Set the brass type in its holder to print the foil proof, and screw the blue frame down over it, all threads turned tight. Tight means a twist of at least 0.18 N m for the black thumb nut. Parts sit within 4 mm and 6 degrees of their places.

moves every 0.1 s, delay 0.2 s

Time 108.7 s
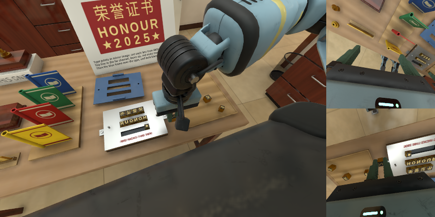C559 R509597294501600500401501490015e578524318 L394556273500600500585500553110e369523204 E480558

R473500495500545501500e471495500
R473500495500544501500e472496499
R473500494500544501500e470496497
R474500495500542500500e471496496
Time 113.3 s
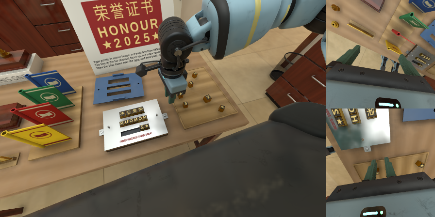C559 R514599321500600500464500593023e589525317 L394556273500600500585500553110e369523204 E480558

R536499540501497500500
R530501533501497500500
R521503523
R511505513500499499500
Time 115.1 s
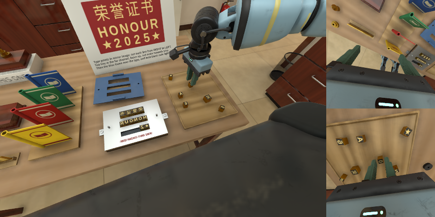C559 R533605341500600500459500591023e602531313 L394556273500600500585500553110e369523204 E480558

R500503500500500500489e499498500
R500501500
hold
hold
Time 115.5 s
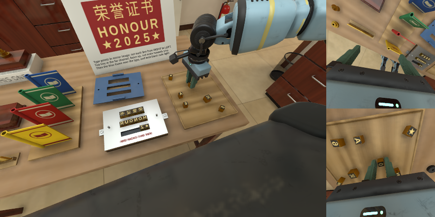C559 R533607341501600500460500592016e601531313 L394556273500600500585500553110e369523204 E480558

R500499500
R500492500500500500495
R500484499
R499479498
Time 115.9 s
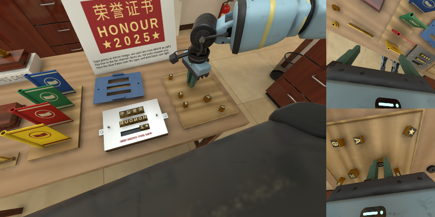C559 R533606341501600500460500592015e602530313 L394556273500600500585500553110e369523204 E480558

R495478495500501500500
R485483485
R474490475500502500500e483490505
R465496465500503500500e476488507
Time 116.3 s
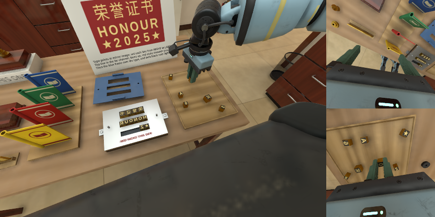C559 R530597338500600500460500592015e601527312 L394556273500600500585500553110e369523204 E480558

R459499459500503500500
R457501457500503500500
R457500457500503501500
R458500457499503501500e457494506
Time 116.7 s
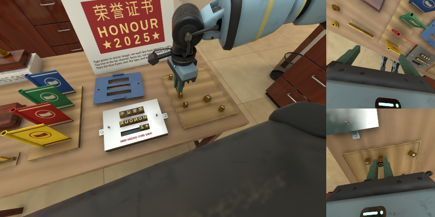C559 R513597321501600501465500594015e587523316 L394556273500600500585500553110e369523204 E480558

R458500457499503501500e453492503
R457500457500503501500e449493500
R458500458500503500500e450496498
R464500463499503500500e455497495
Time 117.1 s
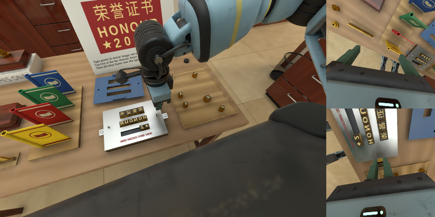C559 R494597302500600501469499595015e566520318 L394556273500600500585500553110e369523204 E480558

R472501471
R482505482500501501500
R490511490
R496511496
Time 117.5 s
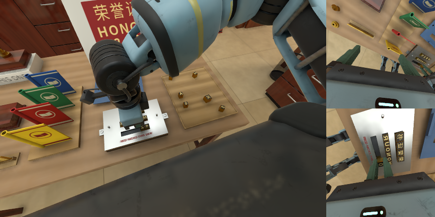C559 R482598289500600500472500596015e550520316 L394556273500600500585500553110e369523204 E480558

R499508499
R500505500
hold
R500501500500501500500
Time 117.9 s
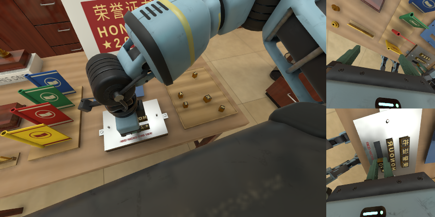C559 R481602288500600500472500596015e548522316 L394556273500600500585500553110e369523204 E480558

hold
hold
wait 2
R502502501
R505505501
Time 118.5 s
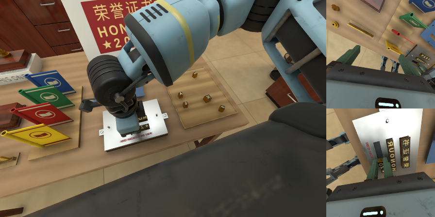C559 R481602288500600500473500596015e548522316 L394556273500600500585500553110e369523204 E480558

R504507501
R502508500
R500506500
R500504500
